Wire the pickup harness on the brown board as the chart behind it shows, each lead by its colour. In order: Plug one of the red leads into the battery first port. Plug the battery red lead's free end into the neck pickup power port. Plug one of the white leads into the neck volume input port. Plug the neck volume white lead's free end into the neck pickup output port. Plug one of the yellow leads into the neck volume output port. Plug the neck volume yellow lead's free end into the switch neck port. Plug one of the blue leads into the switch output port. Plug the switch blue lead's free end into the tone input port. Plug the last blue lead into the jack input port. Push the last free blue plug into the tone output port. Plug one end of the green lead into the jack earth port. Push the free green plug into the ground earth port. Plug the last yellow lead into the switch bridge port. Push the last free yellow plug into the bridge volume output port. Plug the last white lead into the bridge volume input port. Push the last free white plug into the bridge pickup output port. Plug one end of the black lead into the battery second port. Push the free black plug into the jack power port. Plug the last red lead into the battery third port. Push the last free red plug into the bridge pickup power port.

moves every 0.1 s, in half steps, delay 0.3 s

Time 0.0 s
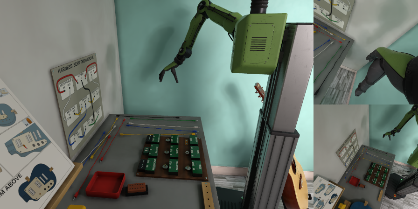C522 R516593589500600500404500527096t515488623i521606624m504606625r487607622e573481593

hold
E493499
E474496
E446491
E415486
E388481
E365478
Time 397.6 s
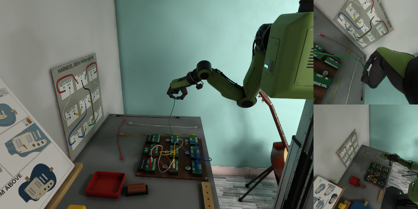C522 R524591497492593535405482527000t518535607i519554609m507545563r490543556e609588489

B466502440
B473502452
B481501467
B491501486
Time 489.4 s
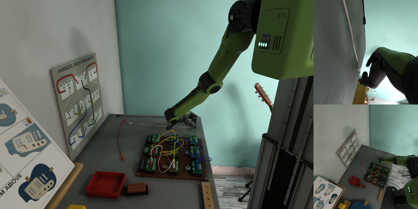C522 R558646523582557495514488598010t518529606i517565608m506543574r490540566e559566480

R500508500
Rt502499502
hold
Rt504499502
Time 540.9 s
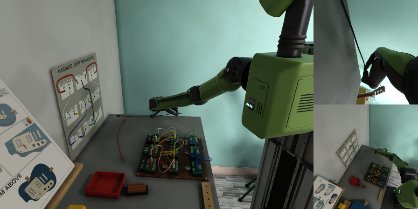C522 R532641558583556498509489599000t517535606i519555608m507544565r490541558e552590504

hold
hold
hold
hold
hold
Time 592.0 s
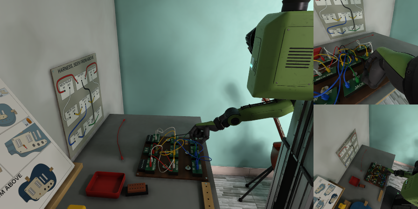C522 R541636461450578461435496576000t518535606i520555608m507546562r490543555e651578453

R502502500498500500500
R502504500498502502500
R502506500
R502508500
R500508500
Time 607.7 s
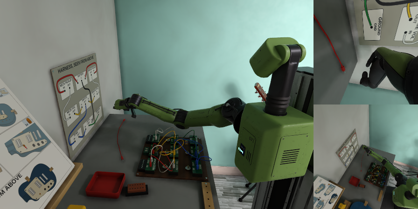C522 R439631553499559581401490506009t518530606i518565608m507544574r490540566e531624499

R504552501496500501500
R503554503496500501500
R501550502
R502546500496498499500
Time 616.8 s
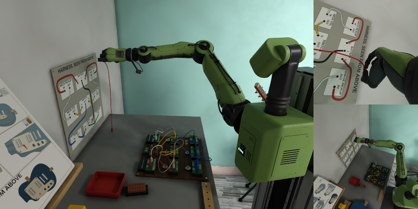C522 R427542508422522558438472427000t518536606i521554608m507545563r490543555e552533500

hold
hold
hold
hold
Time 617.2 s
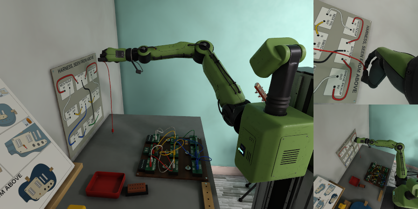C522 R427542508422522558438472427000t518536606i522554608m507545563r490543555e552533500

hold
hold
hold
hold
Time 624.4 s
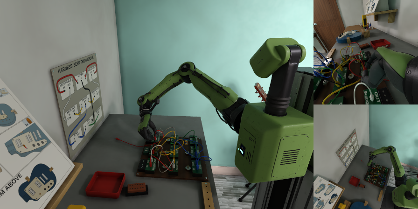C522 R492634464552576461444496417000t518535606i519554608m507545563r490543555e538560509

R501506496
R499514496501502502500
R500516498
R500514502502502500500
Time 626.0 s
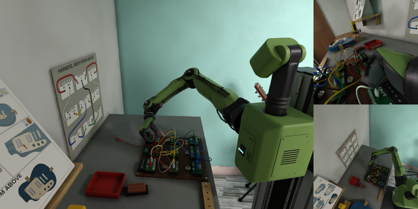C522 R492637464547566441427492433000t518535607i519554609m507545563r490543555e545569516

R502508500498504500500t502521487i504481486
R500510498500504500500t502522485i504479484
R500510498
R502510500498504500500
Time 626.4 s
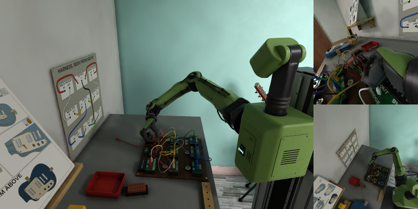C522 R492638464543561433421490440000t518535607i519554609m507545563r490543555e550575519

R502512500
hold
hold
hold
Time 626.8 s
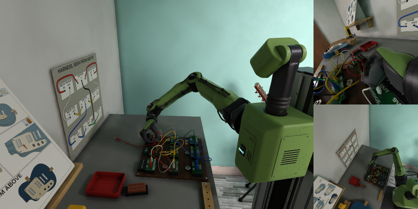C522 R492639464542560432419491442000t518535606i519554609m507545563r490543555e550576519

R504508499
hold
hold
hold
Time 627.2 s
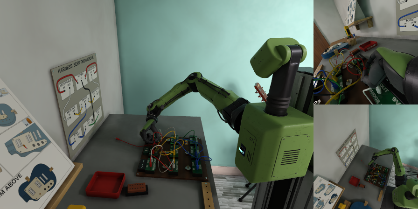C522 R492639464541561432419491442000t519536606i519554609m507545563r490543555e550576519

R502500499503492505500
R502492499506486508500
R500486498505488505500
R502482500501490502500
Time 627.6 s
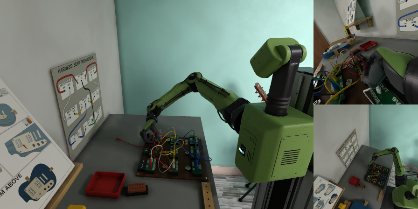C522 R492639464542561433419491442000t519536606i519554609m507545563r490543555e550576519

Rt502520487i504480485
Rt501516491i503484489m500500499
Rt501512494i502488492r499501499
Rt501511494r500501500
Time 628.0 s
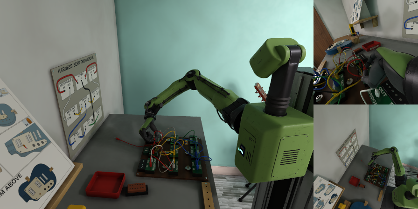C522 R492637464545565439425490435000t518536606i519554609m507545563r490543555e547572517

hold
Ri502488493m500500501r500500501
hold
hold
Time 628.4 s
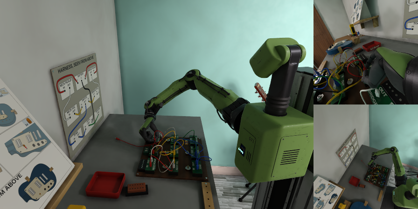C522 R492637464545565439425490435000t518535607i519554609m507545562r490544555e547572517

hold
hold
hold
hold
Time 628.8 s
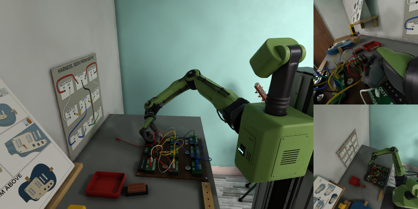C522 R492637464545565439425490435000t517535607i519554609m507545563r490544556e547572517

hold
hold
R500502500508492500500
R502504499516484502500
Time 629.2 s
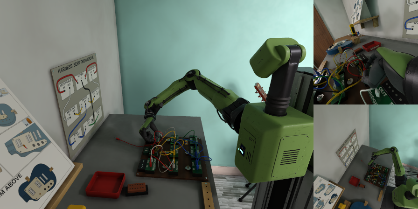C522 R492637464545565439425490435000t517535607i519554609m507545563r490544556e547572517

R501504496516482502500
R500504498514486501500
R500506500508492502500
R500508500504500501500
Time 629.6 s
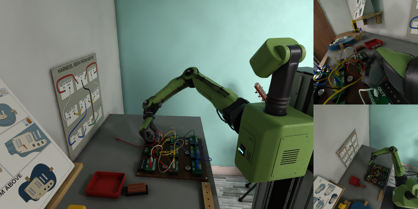C522 R492638465550570449431495427000t517535607i519554609m507545563r490544556e542566514

R500508500
R500508500500504500500
R500510500t502513493i503487492
R502510500500504500500t502515492i503486490r500499500
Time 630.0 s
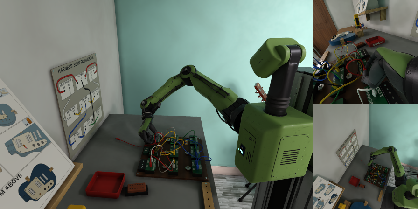C522 R492639465551572453433498425000t517535607i519554609m507545563r490544556e540565512

Rt503517490i504484488
Rt503519489i504482487
Rt503521487i505480485
Rt503523485i505479483
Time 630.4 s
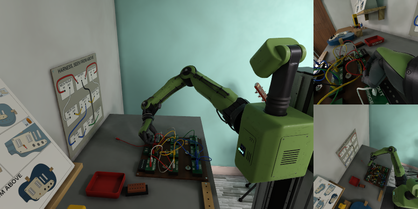C522 R492641465549572452432498427000t517535607i519554609m507545563r490543556e541566513

hold
R500504500500502500500
R500506500500504500500
R500508500
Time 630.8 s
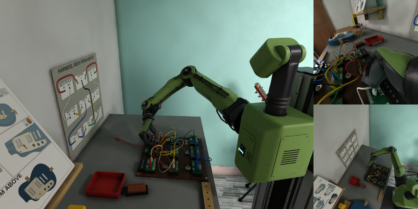C522 R492641465549572452432498427000t517535607i519555609m507545563r490543556e541566513

R500510500
hold
hold
R500510500498504500500
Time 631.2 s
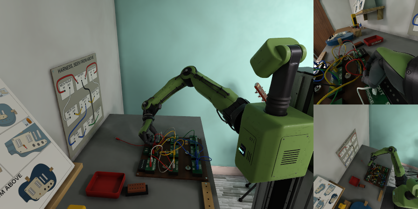C522 R492641465549572451430498428000t517535606i519555609m507545563r490543556e541566513

R500514500498506500500
R500518500500506500500
R502520499
R502522499498504500500
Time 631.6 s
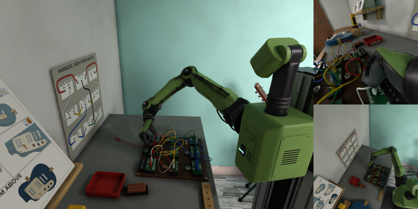C522 R492641465548572450429498429000t518535606i519554609m507545563r490543556e541567513

R502522499
R504520499498504501500
hold
hold
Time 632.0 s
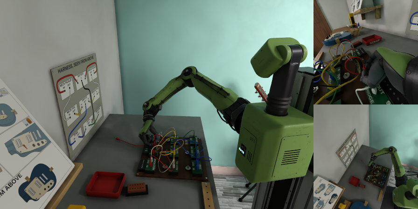C522 R491643465547573450428499431000t521534606i519554608m507545563r490543556e542567513

R505510497496500499500
R505506497496498499500
R504508499
R504512499498502500500
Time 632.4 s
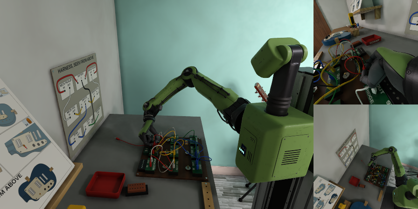C522 R491643465546573450428498431000t521534607i519553608m507545563r490543556e542567513

R505514497496504499500
R505516497496504501500
R507518496
R507520496
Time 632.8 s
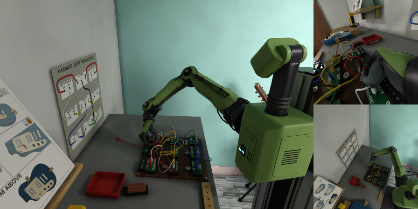C522 R491643465547573450428499431000t521534607i519553608m507545563r490543556e541567513

R509520498
R508518500
R506520500496504499500
hold
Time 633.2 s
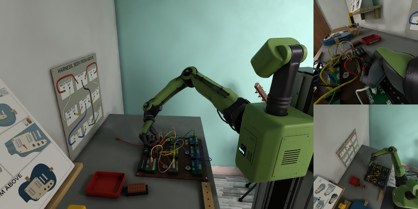C522 R491643465546573450427498431000t521534607i519553608m507545563r490543556e542567514

hold
hold
hold
hold
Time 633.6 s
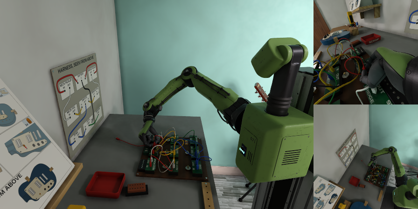C522 R491644465546573450427500432000t521534607i519553608m507545563r490543556e541567513

hold
R502512499496502501500t500522487i504482487m500500501r500500501
R500506498498500500500t498514493i502492493m500499504r500499504
R500506498t497503498i500505499m500499509r500499505
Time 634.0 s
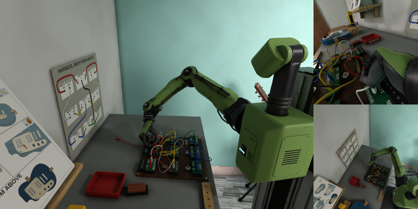C522 R491644465546573450427500432000t521534607i519553608m507545563r490543556e541567513

R500504498t496501499i499507500m500499506r500497507
R500498502t495496499i498514501r500498507
R496492507t494495499i498509501m499500502
R490482514t494496498i499505500
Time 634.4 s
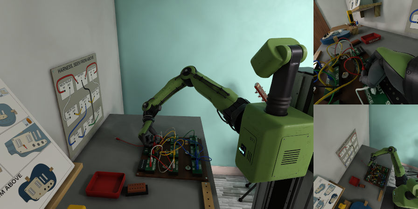C522 R491644465547574451427501432001t522533607i519554606m507544569r490542560e540566512

R486472523498500500500m500500504
R478462531501500502500t499500500m500500502
R474458530505500503500t501502500i500499500m500500502
R483472518t502502500
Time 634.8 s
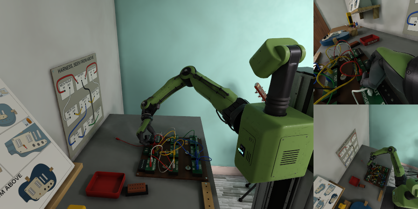C522 R488641467547573450427500432011t516528606i517565608m506544572r490540566e541566513

R494490507
hold
hold
hold
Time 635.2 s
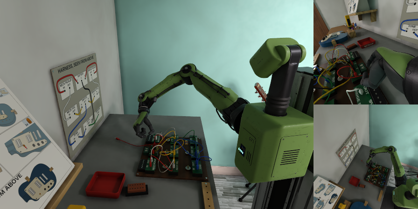C522 R484634472546575452427501432010t517529606i518565608m506543574r490540566e540563511

R486482513503502503500
R473460526505502503500
R469446531507502504500
R470440530507502504500
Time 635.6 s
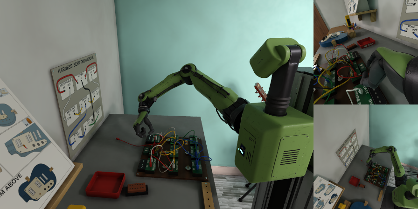C522 R483633474545576453426501432009t517529606i518565608m506543574r490540566e540562511

R475444525507502504500
R483454518505500503500
R491474510504500501500
hold
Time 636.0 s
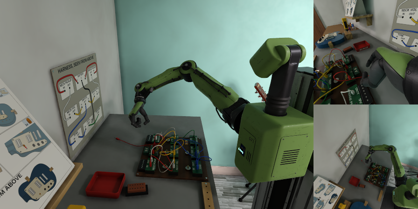C522 R477622480542579456425502434009t517529606i518565608m506543574r490540566e539558509

hold
hold
hold
hold
B499500504
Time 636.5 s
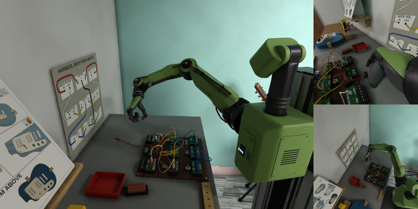C522 R475617482541581457425503434009t517529606i518565608m506543574r490540566e538555507

B497500513
B495500526
B492500538
B489500549
R501500498 B486499560
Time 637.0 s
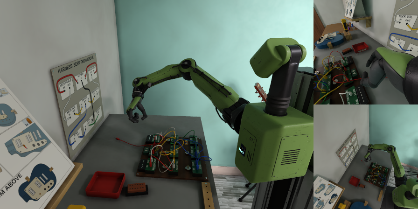C522 R474617480542580458426503433009t517529606i518565608m506543574r490540566e537555506

B485499567
R502500496 B484499571
B484499573
B484499573
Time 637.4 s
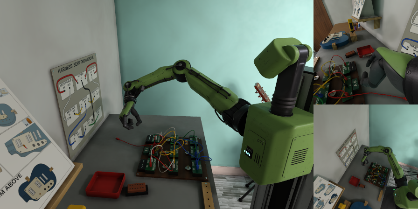C522 R469617461548580464437503423009t517529606i518565608m506543574r490540566e527555496

B484499571
B485499565
B487499558
B489499549
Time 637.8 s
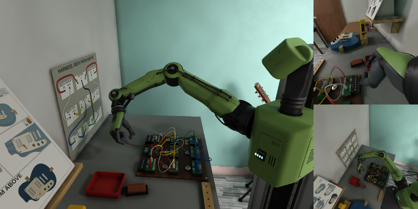C522 R466617431554580476456503410009t517529606i518565608m506543574r490540566e515555479

R499500501 B491500538
B494500525
B497500512
R498500501
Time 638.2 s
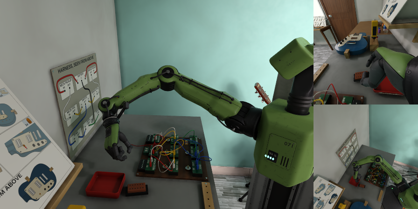C522 R469617407558580486473503404009t517529606i518565608m506543574r490540566e508555463

hold
hold
hold
hold
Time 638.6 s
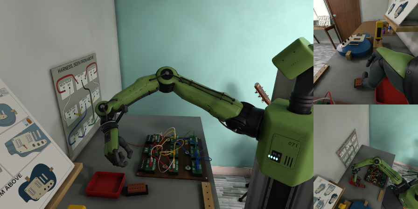C522 R470617401558581489477503403009t517529606i518565608m506543574r490540566e506555458

R500496500
R500490500e500490500
R500480500e500478500
R502470499e500470500
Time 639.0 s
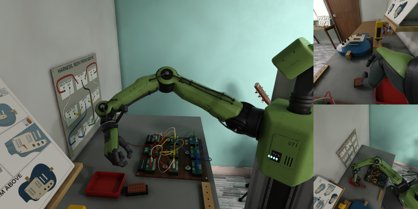C522 R470617401558580489477503403009t517529606i518565608m506543574r490540566e507555458

R502464499e500464500
R500456500e500458500
R500448500e502454499
R502448499e502454499
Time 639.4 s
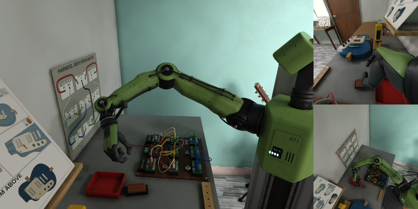C522 R470612401558581489477503403009t517529606i518565608m506543574r490540566e507551458

R502454499e500456500
R501458502e500458500
R501456502e500458500
R500456500e500456500
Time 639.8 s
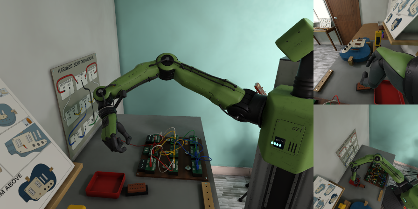C522 R470601401558580489477503403009t517529606i518565608m506543574r490540566e507541458

R502456499e500456500
R502456499e500456500
R500456500e500456500
R500456500e500456500
